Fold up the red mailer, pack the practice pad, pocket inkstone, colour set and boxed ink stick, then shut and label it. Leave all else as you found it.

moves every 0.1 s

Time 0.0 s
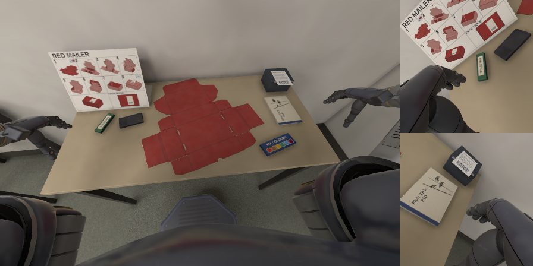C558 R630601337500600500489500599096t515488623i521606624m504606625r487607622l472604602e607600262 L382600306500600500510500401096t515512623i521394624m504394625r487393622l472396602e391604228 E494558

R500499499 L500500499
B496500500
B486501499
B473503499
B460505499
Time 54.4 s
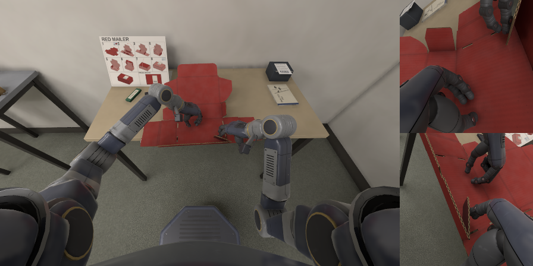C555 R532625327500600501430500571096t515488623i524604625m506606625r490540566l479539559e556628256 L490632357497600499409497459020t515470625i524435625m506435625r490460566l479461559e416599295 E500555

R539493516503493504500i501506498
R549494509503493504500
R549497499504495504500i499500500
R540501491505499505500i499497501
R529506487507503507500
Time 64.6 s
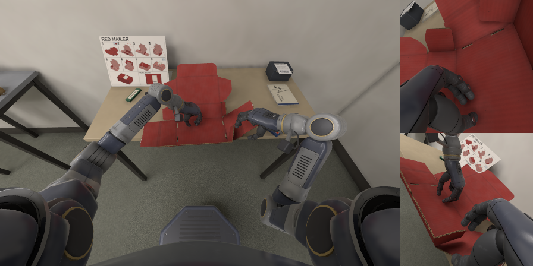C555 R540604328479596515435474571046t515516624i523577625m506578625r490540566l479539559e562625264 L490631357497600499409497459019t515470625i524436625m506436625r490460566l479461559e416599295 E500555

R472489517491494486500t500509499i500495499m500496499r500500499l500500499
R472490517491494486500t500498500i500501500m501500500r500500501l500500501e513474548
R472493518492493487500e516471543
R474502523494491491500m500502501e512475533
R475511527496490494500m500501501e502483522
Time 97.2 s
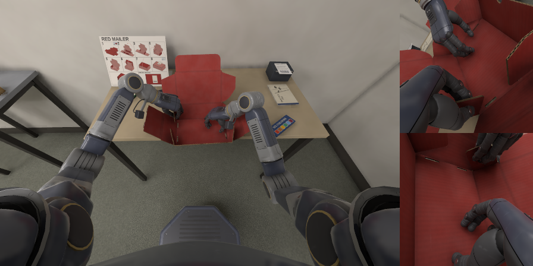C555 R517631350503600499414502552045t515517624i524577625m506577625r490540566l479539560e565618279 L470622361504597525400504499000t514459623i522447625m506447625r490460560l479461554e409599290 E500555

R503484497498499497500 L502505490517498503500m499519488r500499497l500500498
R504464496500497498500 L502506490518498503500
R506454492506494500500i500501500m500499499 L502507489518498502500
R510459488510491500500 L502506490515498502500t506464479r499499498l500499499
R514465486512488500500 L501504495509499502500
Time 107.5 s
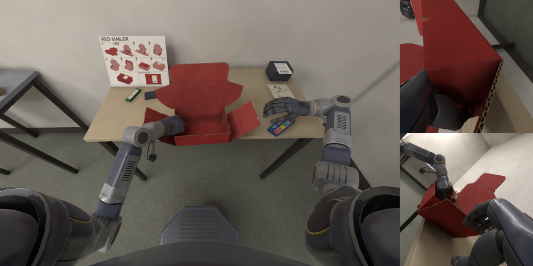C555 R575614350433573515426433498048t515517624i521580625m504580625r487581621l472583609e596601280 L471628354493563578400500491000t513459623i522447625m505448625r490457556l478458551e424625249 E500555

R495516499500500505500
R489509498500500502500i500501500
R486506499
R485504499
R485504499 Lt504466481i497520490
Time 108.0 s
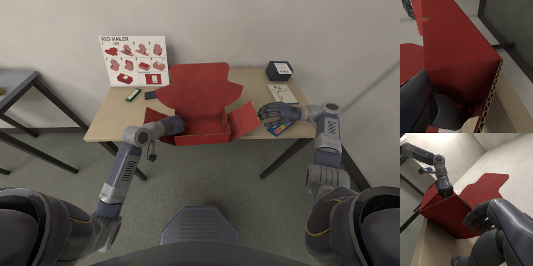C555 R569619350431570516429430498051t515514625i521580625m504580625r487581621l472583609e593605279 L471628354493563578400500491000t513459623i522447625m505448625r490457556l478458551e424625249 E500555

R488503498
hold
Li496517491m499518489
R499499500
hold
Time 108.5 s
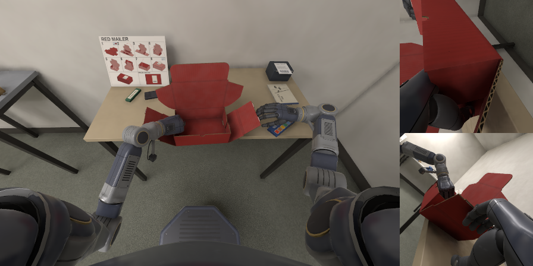C555 R567619350431570516428430498052t515514625i521580625m504580625r487581621l472583609e591606278 L471628354493563578400500490000t514459623i525448625m506448625r490457556l478458551e424625249 E500555

Li495515493m498519489
R498499499
R489492498
R478484498499500499500 Li496518491m498519488
R472479497498499499500e495506496
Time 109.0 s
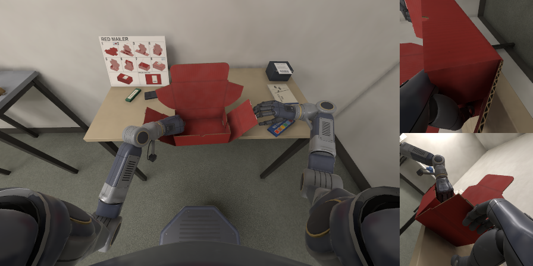C555 R561615349431571515428431498052t515514625i521580625m504580625r487581621l472583609e590608277 L471628354493563578400500491000t514459623i523447625m506448625r490457556l478458551e424625249 E500555

R472478497498499499500e497504498
R472479498499499499500
R471482498498498498500
R469485498497497498500
R466489498497497497500
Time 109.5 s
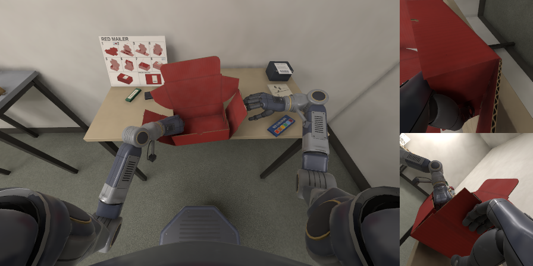C555 R546605348433574509426433498051t515514625i521580625m504579625r487581621l472583609e587610278 L471628354493562578400500491000t514460624i522447625m506449624r490457556l478458551e424626249 E500555

R465493498497497496500m500502500 Li496519491m499516490
R466497498497497495500
R467504499496496492500m500503500 L502505500
R468511499496496490500m500504500e497495509 Lt502462479i495514493m499511493
R473518499496496486500 Lt501461479i495513494m500509495
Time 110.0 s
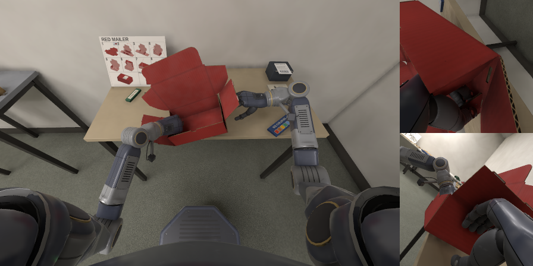C555 R531606348443582501418443498047t515514625i521575624m504576624r487581621l472583609e584609282 L470628355493560579400501491000t517463624i524448625m506453623r490457556l478458551e425626248 E500555

R476526498497496482500i500505501m500505501 Lt504459477i494517491m499512492
R478530498498497478500i501508502m500509502
R479529497500498477500i501510501m500513502r500501500
R483520498500498483500i501511501m500518503
R486512498i500511500m500521503r500505501
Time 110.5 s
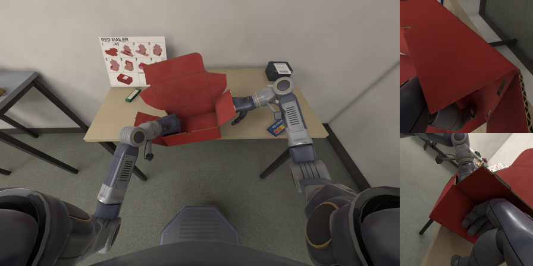C555 R528616348466594499406466499043t515514625i521576625m505568623r488575621l472583609e584607285 L468627356492560580400500491000t517463624i523447625m506454622r490457556l478458551e423626249 E500555

Ri500511500m500523503r500507501 Li496519490
Ri500512500m499526503r499509501
Ri500512500m499527502r499509501
Ri500513500m499529502r499510500
Ri500513500m499530502
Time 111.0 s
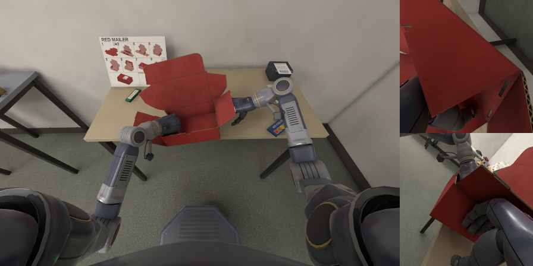C555 R528616348467594499406467499046t515514625i521578625m505571624r488578622l472583609e584607285 L467627356492560580401500490000t518463625i524447625m505455622r490457556l478458551e423625249 E500555

Rm499531501r499509500
R492504499499498498500i500512500m499532501r499509500
R498503500500499499500i500512500m498533500r499509500
R504503500500499499500m498532499
R509502501501499500500m498529498r500501500
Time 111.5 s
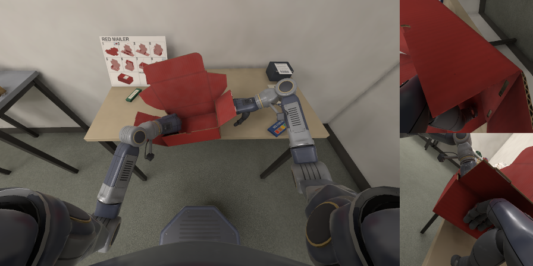C555 R531617347466594499406466499057t515514625i521587626m504583626r487587622l472583609e585607284 L468627356492560580401500490000t518463625i524447625m505455622r490457556l478458551e424625249 E500555

R515502501502500502500i500503500r501495500
R521502501502501503500i500494500m498517498r501494500
R525503501503501503500i500491500m499508499r500495500
R527504501503500504500i500491500m499500500
R528504501503501506500m500494501e508500492
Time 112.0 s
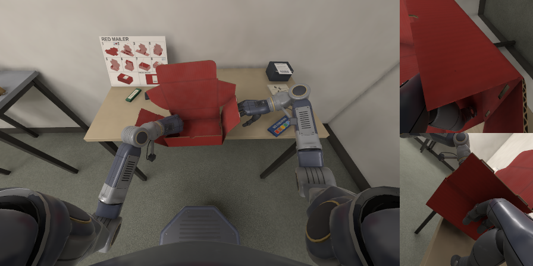C555 R542618348460591503408460497064t515513625i521582625m503602625r487582622l472583609e587608280 L470628355492561579400500490000t517462624i524448625m506453623r490457556l478458551e424626249 E500555

R528505501504502506500m500490501r500499500e508500492 L504508499
R528505501504502506500m500491500e506500493
R527506501504502507500m501489500e505500495 Lm499515490
R527506501503502507500m501489500
R527506501503502506500m501491500
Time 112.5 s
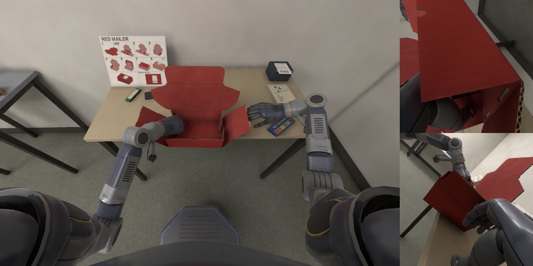C555 R558621349447584511415447498054t515513625i521580625m504584626r487581622l472583609e591608276 L471628354492561579400500490000t517461624i525448625m505452623r490457556l478458551e425626249 E500555

R527506501503502505500
R526507500502501504500
R526506501502501504500
R525505501502502503500
R516504500501501502500
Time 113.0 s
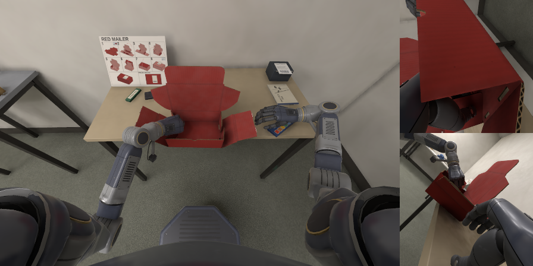C555 R572624350441579517419441498052t515513625i521580625m504581626r487581622l472583609e594606277 L471628354492561579400499490000t517461624i525448625m505452623r490457556l478458551e425626249 E500555

R505501500
hold
hold
R503480500 L499505500499502499500
R504462499500501500500 L496505500499503499500
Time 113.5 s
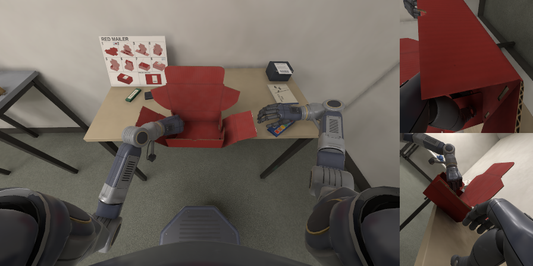C555 R573619350441579517420441498052t515513625i521580625m504581626r487581622l472583609e595604278 L470628354493562579400500492000t517461624i525447625m505451623r490457556l478458551e424626249 E500555

R492462497502503501500e503501494 L494505500500503500500
R477472496503505502500 L494505501500503500500
R463481495504506503500 L493505502500503499500
R454487494504507503500 L492505503500503499500t505462478m499517489e490498502
R450490495504507503500 L491505503500503500500
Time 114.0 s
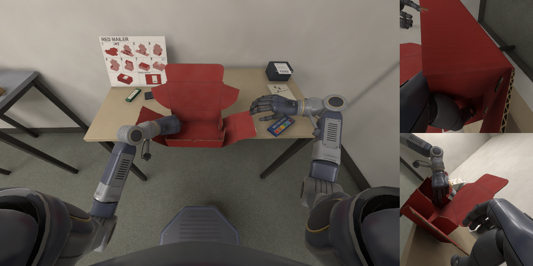C555 R556606348441576528422438502052t515513625i521580625m504581626r487581622l472583609e590611272 L468628355497561579400500497000t517461624i525448625m506450623r490457556l478458551e421624250 E500555

R450490496504506503500 L491506504500503500500
R450491496503505503500 L491506505500502500500
R453493496502504502500 L493506503500502500500
R469497498e490506493
R488500499501500501500t503502500 L496506502500501499500
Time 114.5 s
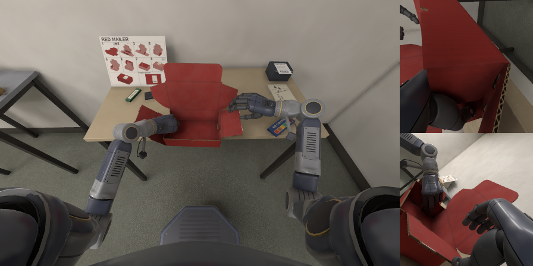C555 R536602347441573535424436505054t513512624i521580625m504581626r487581622l472583609e580620266 L465628356500562579400499500000t516461624i525448625m506450623r490457556l478458551e417623251 E500555

L498506502
Rt504503500
R501502500
R511504499499500501500t504503500
R524506498498500501500t504502500
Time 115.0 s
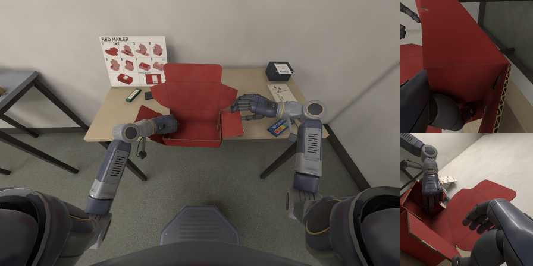C555 R539603347440572535425435506052t514514624i521580625m504581626r487581622l472583609e580620266 L465628355500562579400500500000t516461624i525448624m506450623r490457556l478458551e417623251 E500555

R532507496497499501500t504501500 Lt506462479i494518491m498518488
R535508495497498502500t504501500
R537510493496498503500
R539513491496497503500t500499500
R538517490496496502500t498499500
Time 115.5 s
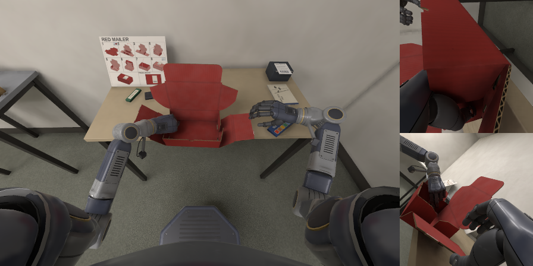C555 R559609343435571528427431507052t518514624i521580625m504581626r487581622l472583609e585617265 L465628355500562579400500500000t516461624i524449625m506450623r490457556l478458551e417623251 E500555

R534522491496496502500t497499500e514493499
R523531493
R511535496498499500500
R503523498
hold
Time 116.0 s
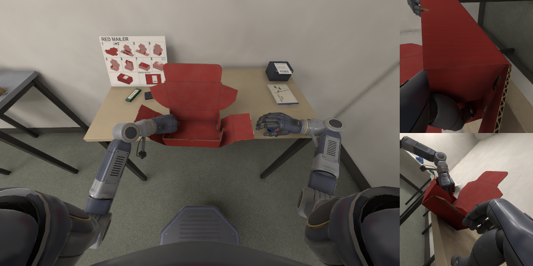C555 R568623340433571523429430507052t515514624i521580625m504581626r487581622l472583609e587616264 L465628355500562579400500500000t517461624i524449625m506450623r490457556l478458551e417623251 E500555

hold
Lt507462478m498519487
R499500500
hold
R497488500501500500500
R495468501501501500500
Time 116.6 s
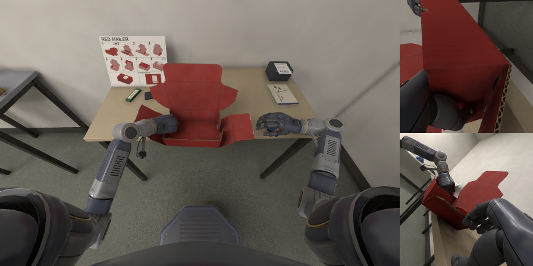C555 R568621340433571523428431507052t515514624i521580625m504581626r487581622l472583609e587616264 L465628355500562579400500500000t517461624i524449625m506450623r490457556l478458551e417623251 E500555

R487458504502502500500
R476461507502502500500
R464471510502502500500e494502503
R456481511502502500500e491504502
R453490511502502501500
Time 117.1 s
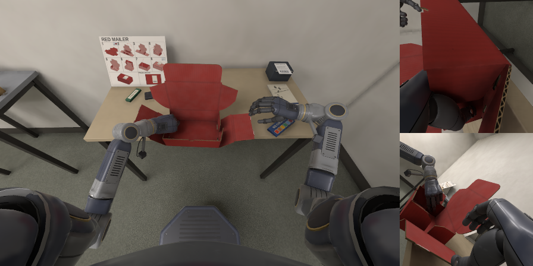C555 R553604344435571528428431507052t515514624i521580625m504581626r487581622l472583609e585616267 L465628355500562579400500500000t517461624i524449625m506450623r490457556l478458551e417623251 E500555

R453498512
R458502513501501500500
R468502515
R481502518
R492501521
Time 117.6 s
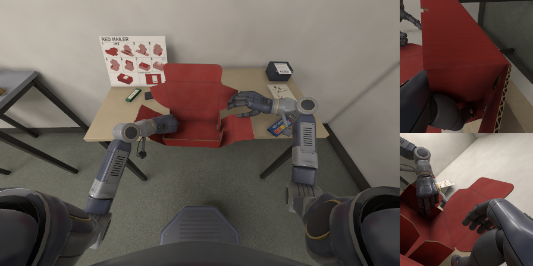C555 R535603351435570530428431507052t515514624i521580625m504581626r487581622l472583609e580617271 L465628355500562579400500500000t517461624i524449625m506450623r490457556l478458551e417623251 E500555

R499500523
R500500524
R500500518
R500500508
R509498494l498500501
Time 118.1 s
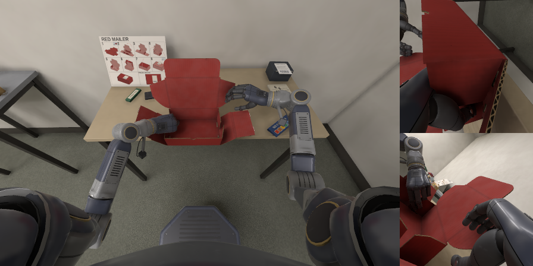C555 R534604362435570530429430507052t515514624i521580625m504581626r487581622l474583609e581613278 L465628356500562579400500500000t516461624i524449625m506451623r490457556l478458551e417623251 E500555

R524496477e509505484 Lt508462478
R536496467499499500500e511506477
R539499465499498501500e508505479 L500506500501501500500
R539505467498498502500e506505481 L499506500502501500500
R540511469498498502500l501500499 L499507500
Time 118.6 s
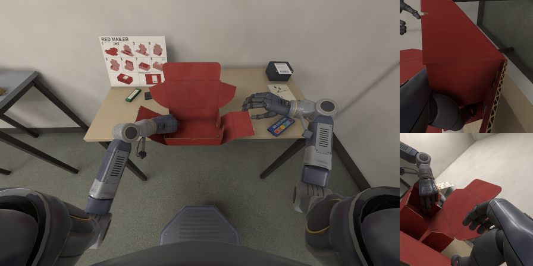C555 R550603349434569529429430507052t515514624i521580625m504581626r487581622l472583610e585616268 L465628356500562579400499500000t517461624i524448625m506451623r490457556l478458551e417623251 E500555

R538520473498498503500 L500507500502501499500
R533530476498498505500 L500507500503501499500t504461478m499515491
R524539480498498507500 L499508500
R513545485499498508500 L499508500503501499500
R500541489500499507500 L499508500504501499500
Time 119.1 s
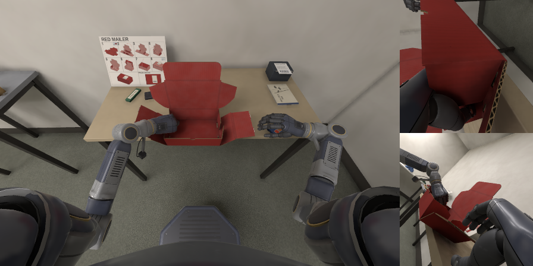C555 R567620335425562525438422507052t515514624i521580625m504581626r487581622l473583609e584619261 L465628356500561579400500500000t516461624i524448625m506450623r490457556l478458551e417623250 E500555

R487531493500499505500 L499509500
R485518497
R491507499
hold
hold
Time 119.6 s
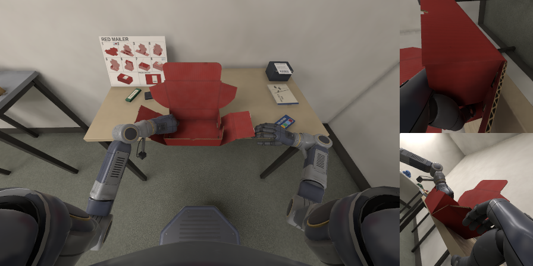C555 R563630333422558524441419506052t515514624i521580625m504581626r487581622l473583609e580621259 L465628356500560580400500500000t516461624i524448625m506450623r490457556l478458551e418623250 E500555

hold
hold
hold
R499499501
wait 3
R502502483505506499500
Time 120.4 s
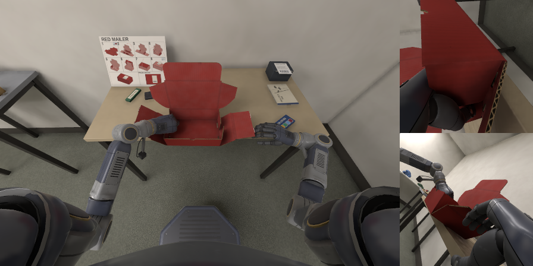C555 R563629334422558524441419506052t515514624i521580625m504581626r487581622l473583609e580621259 L465628356500561580400500500000t516461624i524448625m506450623r490457556l478458551e418623250 E500555

R504505467510512497500
R503506462512515496500
R500506464512513496500 L499509500
R491505471510511497500
R480504478507508498500
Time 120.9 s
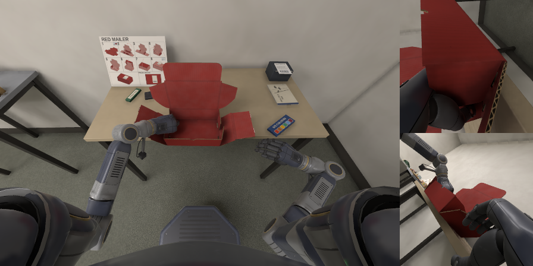C555 R564632317435555553438422505052t515514624i521580625m504581626r487581622l473583609e558629244 L465628356500560580400500500000t516461624i524448625m506450623r490457556l478458551e418623250 E500555

R465503487504504499500
R453502494502501499500
R447501498
R445500499500500500500e455491488
R444500500
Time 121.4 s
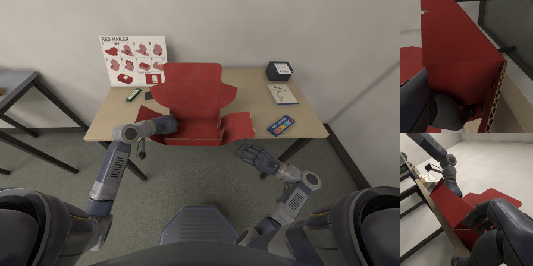C555 R539633313438553558437423504052t515514624i521580625m504581626r487581622l473583609e534627237 L465628355500560580400500500000t516461624i524448625m506450623r490457556l478458551e418623250 E500555

R444500501
R444500500
R444500500e467482482
R444500500e469480482
R445500500e472479483
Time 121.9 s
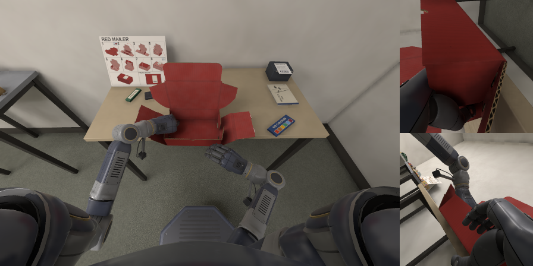C555 R509633314438553558437423504052t515514624i521580625m504581626r487581622l473583609e514617227 L465628355500560580400500500000t516461624i524448625m506450623r490457556l478458551e418623250 E500555

R446500500e467475490
R448500501e465472497
R454499505e471476501
R463499507e482484501
R477498509
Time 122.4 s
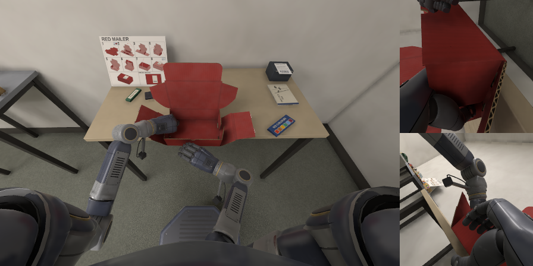C555 R483633316438553558437423504052t515514624i521580625m504581626r487581622l473583609e499605225 L465628355500560580400500500000t516461624i524449625m506450623r490457556l478458551e418623250 E500555

R489497510 L501509501504501500500
R496497510
R499498510
R500499507l497500501
Rl496501501
